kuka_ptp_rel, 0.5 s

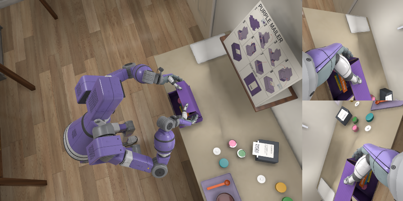R joints 80 30 -31 122 34 -99 150, 589 -95 209, 63 69 -37, 34 -67 -66, 80, tips 15 -1 124, 21 94 125, 4 95 126, -12 95 122. L joints 81 29 -34 123 31 -101 153, 587 85 208, 64 -67 -37, -33 -68 65, 81, tips 16 1 124, 21 -94 125, 4 -94 126, -13 -95 121. Torso joints 334. Base. Camera 444 -503 1599, -4 37 -93, 95 -28 -15

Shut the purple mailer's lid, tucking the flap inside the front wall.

R: PTP_REL {A1 -23.10, A2 -0.18, A3 -5.96, A4 12.56, A5 -41.05, A6 16.69, A7 2.43}
R: GRIP(79.8)
L: PTP_REL {A1 -21.57, A2 0.26, A3 -7.77, A4 11.47, A5 -41.59, A6 15.40, A7 2.80}
L: GRIP(79.4)
L: SET_thumb({thumb_x -0.4, thumb_y -1.0, thumb_z 0.1})
L: SET_ring({ring_x 1.2, ring_y -0.2, ring_z 0.0})
SET_torso({t1 1.4})
